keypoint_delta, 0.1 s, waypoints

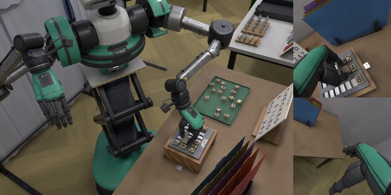R -291 589 561, 0 100 0, 48 0 -88, 96, tips 15 -12 123, 21 106 124, 4 106 125, -13 107 122, -28 104 102. L 117 831 620, -18 98 -6, -84 -12 53, 7, tips 15 -31 124, 15 -61 126, 7 -45 63, -10 -43 56, -22 -42 51. Base. Camera 954, -3 70 72, 100 5 0

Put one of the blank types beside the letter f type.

R501500500499499500500501501t500500500i500500500m500500500r500500500 L502512501506501494494499502t502486496i502514496m500500500r500500500l500500500 B500500500
